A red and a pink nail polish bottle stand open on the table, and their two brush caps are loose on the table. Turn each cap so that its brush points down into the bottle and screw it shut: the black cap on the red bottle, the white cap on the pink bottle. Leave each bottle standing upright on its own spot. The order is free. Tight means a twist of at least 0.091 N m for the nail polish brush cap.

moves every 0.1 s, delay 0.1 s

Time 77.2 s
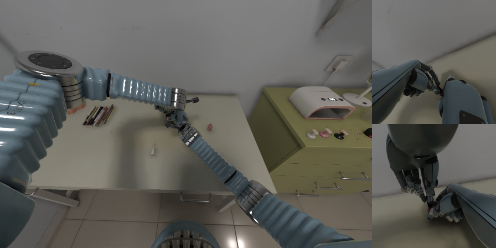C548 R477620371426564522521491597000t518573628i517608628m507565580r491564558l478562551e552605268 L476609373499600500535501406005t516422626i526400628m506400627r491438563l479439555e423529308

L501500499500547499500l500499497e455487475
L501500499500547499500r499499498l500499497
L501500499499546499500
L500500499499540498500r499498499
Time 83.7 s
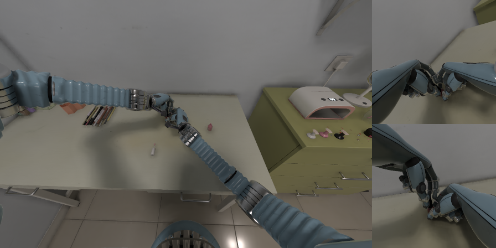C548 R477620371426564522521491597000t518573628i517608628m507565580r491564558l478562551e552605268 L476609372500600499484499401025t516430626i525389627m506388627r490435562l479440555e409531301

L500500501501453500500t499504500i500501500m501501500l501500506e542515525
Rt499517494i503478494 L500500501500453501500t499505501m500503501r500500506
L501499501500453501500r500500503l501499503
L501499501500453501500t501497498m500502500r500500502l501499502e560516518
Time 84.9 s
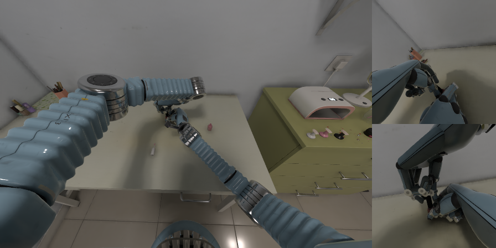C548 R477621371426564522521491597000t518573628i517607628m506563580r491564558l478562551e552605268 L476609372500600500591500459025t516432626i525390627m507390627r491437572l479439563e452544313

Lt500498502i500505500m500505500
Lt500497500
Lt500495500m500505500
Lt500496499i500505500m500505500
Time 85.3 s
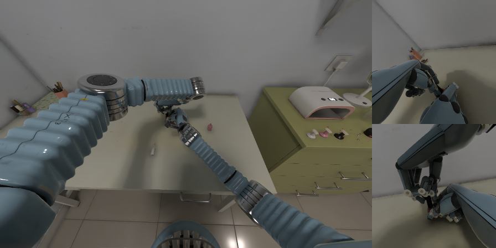C548 R477621371426564522521491597000t518573628i517607628m506563580r491564558l478562551e552605268 L476609372500600500591500459018t516429627i525394627m507395627r491437572l479439563e452544313

Lm500505500
Li500505500m500505500
Lt500496500i500499500m500505500
Li500499500m500500499
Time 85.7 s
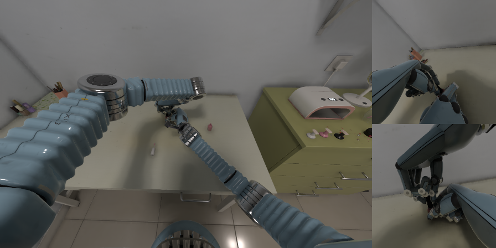C548 R477621371426564522521491597000t518573628i517607628m506563580r491564558l478562551e552605268 L476609372500600500591500459009t516425627i526398627m507400628r491437572l479439563e452544313

Lt500494498i500502500m500502499r500500498l501500499
Lt501491496i499506499m500504498r500501496l501500496
L500499501500509500500m499506498
L500499501500527500500r500500496l501500496e465487499
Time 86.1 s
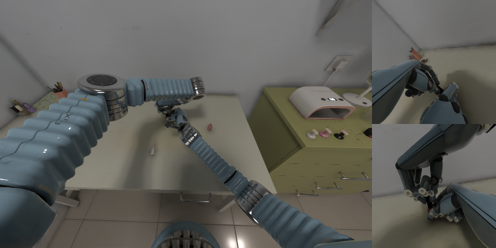C548 R477621371426564522521491597000t518573628i517607628m506563580r491564558l478562551e552605268 L476609372500600500589500454007t517422626i526398627m507400627r491438568l480439559e450544313

L500499500500541500500t500492497r500500496l501500497
L499499499500546500500t501491497i499506498m500506498r500500496l501500497
L500499499500547499500t501490496i499507498m500506498r499500496l500500497e441482483
L500499499500548499500t501489496m500507498r499500496l500500497
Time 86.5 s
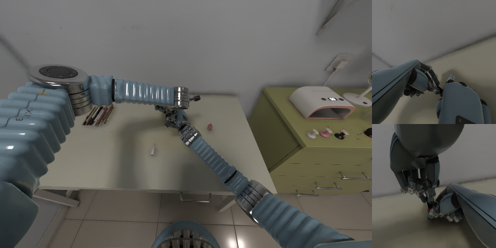C548 R477620371426564522521492597000t518573628i517608628m506563580r491564558l478562551e552605268 L476609372499600500542500409006t516422626i525398627m506401627r491438564l479439556e427537309

L501499499500548499500r499500496l500500497e449483475
L501499499499547499500l500499497
L501500499499547499500
L501501499499547499500r500498498l500499498e481478485
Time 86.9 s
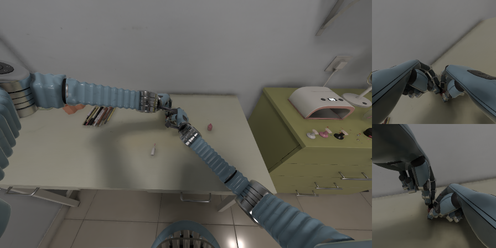C548 R477621372426564522521491597000t518573628i517607628m506563580r491564558l478562551e552605268 L476609373499600500473499404005t517422626i526398627m506401627r490438560l478438552e408530300

L501500499500539498500
L501498500500520498500
Lm500506498r499498499
L500499500500500499500
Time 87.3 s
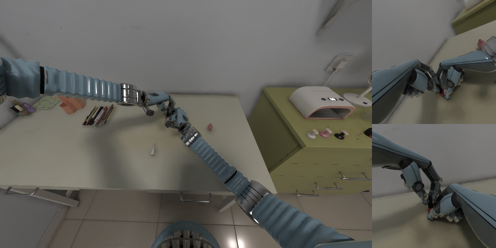C548 R477620371426564522521491597000t518572628i517607628m506563580r491564558l478562551e552605268 L476609372499600500441500419005t517421626i526398627m506401627r491436558l478438551e408522299

hold
L501499500
Lt500494498i499505499m500504499
Lt500499500i500501500m500501500
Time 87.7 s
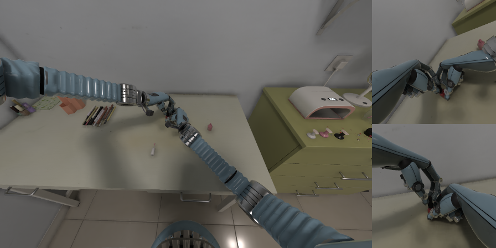C548 R477620371426564522521491597000t518572628i517607628m506563580r491564558l478562551e552606268 L476609372500600500441500419005t517422626i526398627m506401627r490435558l478438551e408523298

L501499500500499500500t500502500i500498500m500498500
L501499500500497500500t500504500i500496500m500496500
L501500499499490500500t500505502i500492500m500490500r500501502l500500502
L501501500499474500500t500509499m500489500r500500504l500500504
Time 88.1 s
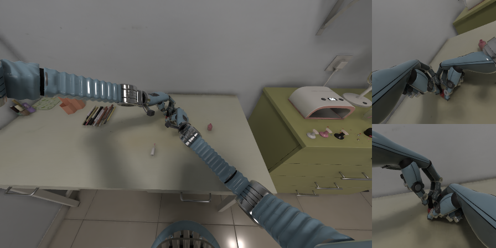C548 R477620371426564522521491597000t518573628i517607628m506563580r491564558l478562551e552605268 L476609372500600500446500416014t516426627i526394627m506396627r490436558l478438551e406525298

L499500501500461500500t500505499i500496500m500490500r500501505l502501507
L499498501501455500500m500497500r500501509l503503506e520523515
L500498501501454500500t500502501m500501500l502501506
L501499501501453501500t500501501i500501500r500500506l501501504
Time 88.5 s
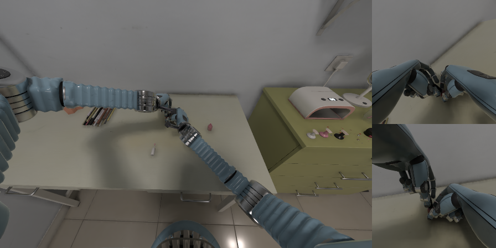C548 R477621371426564522521491597000t518573628i517607628m506563580r491564558l478562551e552605268 L476609372501600500506499400026t516432627i526390627m506388627r490437567l479440560e413536303

L500501501500453501500e554515526
L500500501500454501500t500499498r500500503l501499502
L500499500500454502500
L500499500500453502500
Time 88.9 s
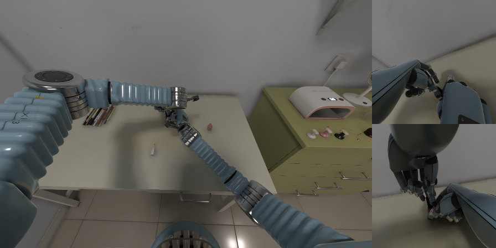C548 R477620371426564522521491597000t518573628i517607628m506563580r491564558l478562551e552606268 L476609373501600500569499427026t516432627i526390628m506390627r490437571l480440563e436543312

L501499499500459501500e557512506
L501500498500477501500
hold
hold
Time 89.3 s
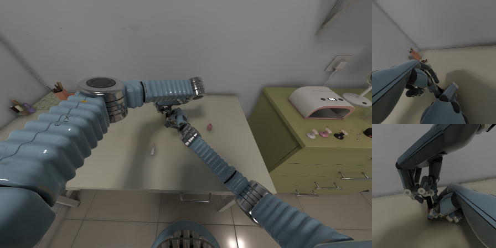C548 R477621371426564522521491597000t518573628i517607628m506563580r491564558l478562551e552606268 L476609372500600500591500458026t516432626i526390628m506390627r490437572l480439563e451546313

hold
L500499500
hold
L500500500
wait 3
Lt500497502i500506500m501505500
Lt500494500
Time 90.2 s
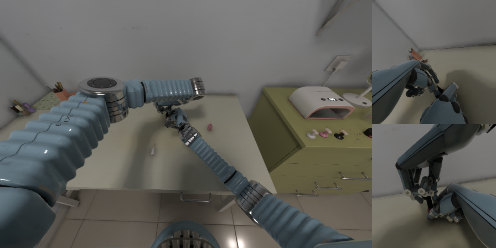C548 R477621371426564522521491597000t518573628i517607628m506563580r491564558l478562551e552605268 L476609372500600500591500458023t516431627i526392628m507391627r490437572l480439563e451546313

Li500506500m500505500
Li500506500m500505500
Li500506500m500505500
Li500506500m500505500
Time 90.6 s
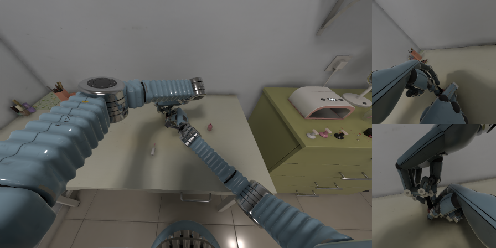C548 R477621371426564522521491597000t518573628i517607628m506563580r491564558l478562551e552605268 L476609372500600500591500458010t516425627i526400628m507398627r490437572l480439563e451546313

Lt500499500i499500500m500505500
Lt500499500m500505500
Lt500497499i499503499m500501499
Lt501491497i499508498m499504498r500500497l500500497
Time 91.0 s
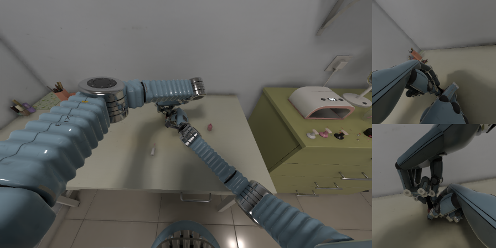C548 R477621371426564522521491597000t518573628i517607628m506563580r491564558l478562551e552605268 L476609372500600500591500458009t516426627i526400628m507400628r490437572l480439563e451546313

Lt501487495i498511497m499507497r500501496l501500496
Lt501487494m499508497
L500500500500504500500t501488495i498510497r500500496l501500496
L500500500500518500500t501488495r500500496
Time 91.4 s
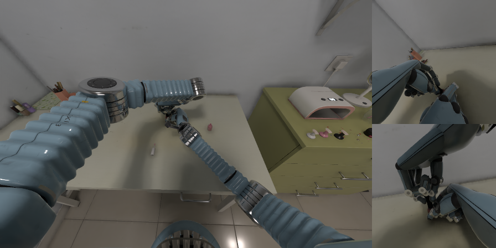C548 R477621371426564522521491597000t518573628i517607628m506563580r491564558l478562551e552605268 L476609372500600500590500456006t516424626i526402627m506401627r491438567l480439559e450546313

L500499500500531500500r500500496l501500497
L499499499500535499500t502486495i497510497m500509497r500500496l500500497e453486494
L500500499500535499500t502484494i497512497m500510497l500500497
Rt498518494m501499495 L500499499499534499500t502483493i497513496m500510496r499500496l500500497
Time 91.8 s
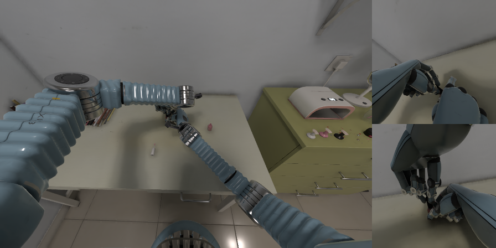C548 R477621371426564522521491597000t518573628i517607628m506563580r491564558l478562551e552605268 L476609373499600501558501418005t516424626i526402628m506401627r491438562l479439554e432541311

L500500499499533499500l500499497
L501500500500532499500r499499497e462487484
L501500499500532499500l500499498
L500499499499532499500
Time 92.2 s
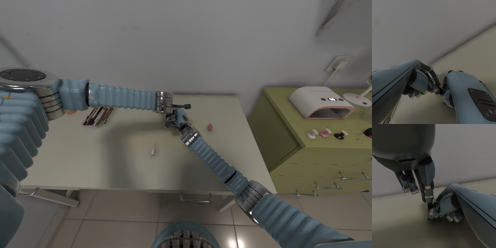C548 R477621371426564522521492597000t518572628i517607628m506564580r491564558l478562551e552605268 L476609372499600501512501401004t518423626i526402628m507403627r490437559l478438552e416536304

L500499499499533499500r500498499
L501500500500533499500e477487484
L501500500500532499500
L501500499499532499500t496484493m500506497
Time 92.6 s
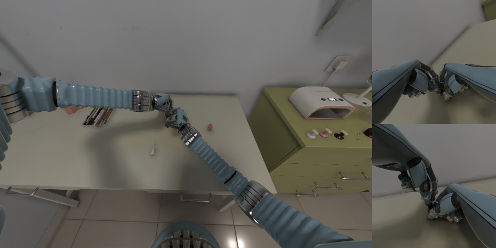C548 R477621371426564522522492597000t518572628i516606627m506564580r491564558l478562551e552606268 L476609372499600500464500407003t521422626i526401628m506405626r490436558l478438551e406531298

L501500500499529498500
L500499501500516498500
L501499500500505499500t494485493i496516495m500504498
hold
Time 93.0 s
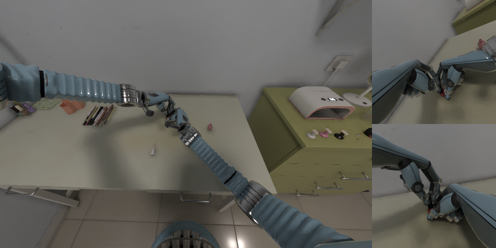C548 R477621371426564522522492597000t518571628i516606627m506564580r491564558l478562551e552606268 L475609372500600500441500419002t521421626i526400628m506406626r490436558l478438551e406525298

hold
R500500500500500500500 Lt493486493
hold
L501499500
Lt492486493m500503499
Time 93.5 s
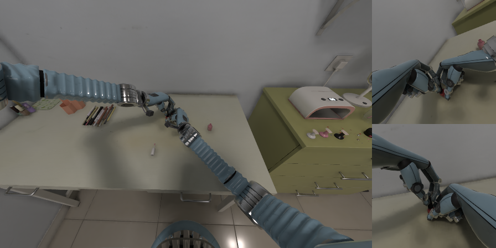C548 R477621371426564522522492597000t518571628i516606627m506564580r491564558l478562551e552606267 L476609372500600500441500419002t521422626i526400628m506407626r490436558l478438551e406525298

R500500500500500500500
hold
hold
Lt492486493
Rt499517494i503483497m501499497 Lt493488494i498514496
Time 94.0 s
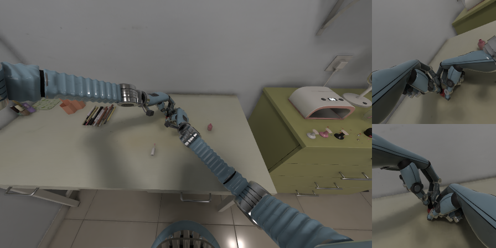C548 R478621371426564523523492597000t518571628i516606627m506564580r491564558l478562551e552606267 L476609372500600500441500419002t520422626i526400628m506407626r490436558l478438551e407525298

Rt500507497i501493499m500500499 Lt497495498i499506499m500501500l499500500
Rt500499499i500501500m499500501r501500500l499500500 Lt500501500i500499500m500499500r501500500
Rt500496499i500502500 Lt502503500i499497500m500497500
Rt500495499i500504500 Lt502504502i500496499m500495500
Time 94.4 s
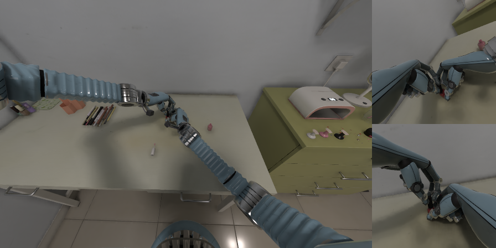C548 R477621371426564523523492597000t519570628i516608627m505562581r491564558l477562551e552606267 L476609372500600500441500419005t519423626i527398629m506406626r491436558l477438551e407524298

Rt499490501i500513500m500503501r500500504l501500502 Lt499514501i499489499m500483501r500500504l501500502
Rt499488499i500514500r500499505l502499507 Lt498510501i499489499m500479501r499501505l503503505
Rt498490499i500506500m500503501r500497506l503497507 Lt498503500i499494500m501487501r500503506l503501508
Rt499503498i500499500m500503501r500499507l501500505 Lt497503500m501497500r499501507l501500505
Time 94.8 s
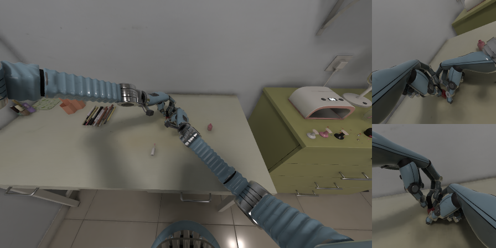C548 R477621371426564522523492597020t517557628i516621627m505566582r492563562l478561555e552606267 L476609372500600500441500419031t519434627i526387627m506388627r491436562l479440555e407524298

Rt499503499m500503501r499500506l500501503 Lt498503500l501500503
Rt499503499l501501503 Lt498504499i500501500r499499505l500500502
Rr499500503l501500502 Lt500497498l501500502
R501499499m501500500r499500503l501500502 L500499499r500500503l501500502
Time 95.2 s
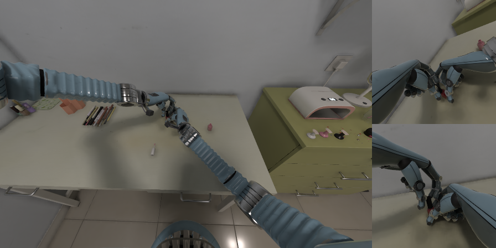C548 R477621371426564522522492597017t517561627i516619628m505569582r491562569l479561560e552606267 L476609372500600500441500419034t516438628i525387628m507388627r491437569l479440560e407524298

R505496498501499500500r500501502e511498502 L500492499r500500502l501500502
R512493496501498500500l501500502e520497502 L500483500l501500502
R522488493m501500501e526497499 L501473500
R529485491l501499501e530497495 L501466499
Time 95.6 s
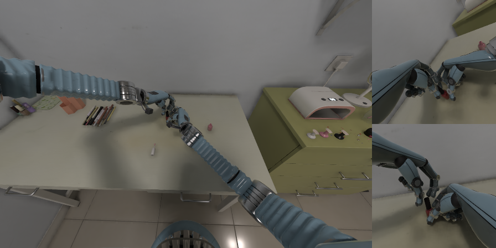C548 R481619370426564522521491597016t516561627i516618628m506569582r491563571l479561562e559605267 L476604372500600500441500419030t516434627i525388628m507388627r491437571l479440562e407518297

R529485491e529497495 L500466499
R525487493 L500471500
R515492496 L500483500
R506496498 L500493500
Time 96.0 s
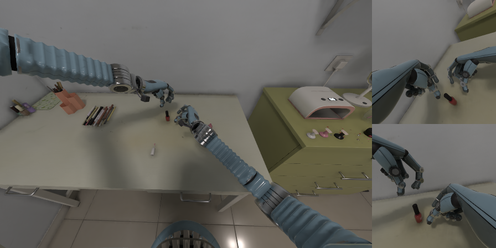C548 R492613367426564522521491597016t517561627i516618628m507569582r491563571l480561563e569604265 L476591372500600500441500419030t516434627i525388628m507388627r491437571l480440563e410506295

hold
hold
hold
hold
L501500499
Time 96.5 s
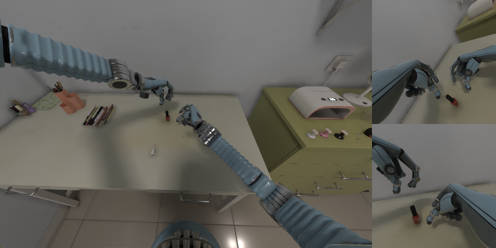C548 R493612366426564522521491597016t517561627i516618628m507569582r491563571l480561563e569604265 L476590372500600500441500419030t516434627i525388628m507388627r491437571l480440563e410505295

Rt500498500
hold
R500500500
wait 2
Lt500501500i500499500
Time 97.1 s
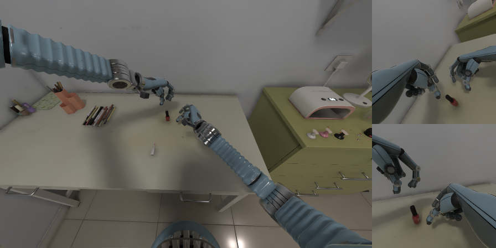C548 R493612367426564522521491597017t518561627i516618628m507569583r491563571l480561563e569604265 L476590372500600500441500419030t516434627i525388628m507388627r491437571l480440563e410506295

Lt499508502i499491502m499508497
Lt500521503i497476503m498521487
Lt500533501i494466500m499538467
Lt500534498i492470497m501532462
Lt501520498i494481497m502519472
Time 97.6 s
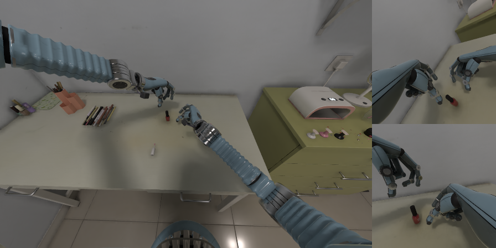C548 R493612367426564522521491597017t518561627i516618628m507569583r491563571l480561563e569604265 L476590372500600500441500419054t516459629i521358630m506420603r491437571l480440563e410506295

Lt500513497
Lm500503495
Lm500501497
hold
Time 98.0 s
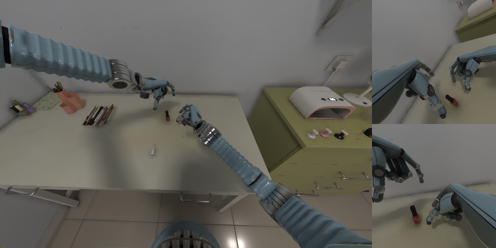C548 R493612367426564522521491597017t518561627i516618628m507569583r491563571l480561563e569604265 L476590372500600500441500419072t516476627i517345628m507431583r491437571l480440563e410506295

Lt500502499
R501497499500502499500 L500500497502502501500t500494500i500509499
R503490497500508499500 L500498490506508503500t500492502i500512500
R507483493500513500500 L498498482509513504500t500489500i500511499
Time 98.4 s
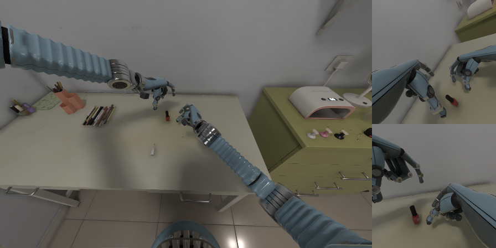C548 R493611366427564523523491597017t518561627i516618628m507569583r491563571l480561563e567605264 L476590371499600502439501421065t516473627i517351628m507431582r491437571l480440563e407507293

R514477489500515500500 L496500474510516505500t500488500i500512500
R523477485500515500500 L495504468511516505500t500489500i500512500
R532480481500515500500t499499500e497508483 L495508464511515505500t500494500i500512500
R537487478500515500500e502508479 L494512461510515505500i500512500
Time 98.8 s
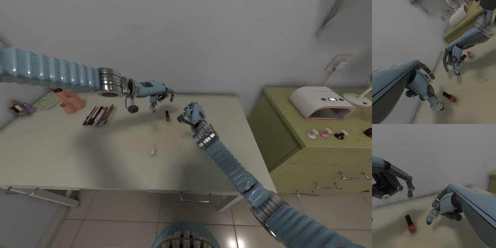C548 R502602362434564539544491590017t518561627i516618628m507569583r491563571l480561563e562609258 L474591361493598520422507438045t516461630i517366627m507431582r491437571l480440563e396513285

R540495477500515500500e503508475 L495513461510516505500t500496498i500512500
R541502477500516500500e503508471 L494515462510516505500t500492500i500512500
R540508477500516500500e503508469 L494517462510515505500t500488500i500505500
R539513477500515499500e503507467 L494518463510515505500t500488500i500505500
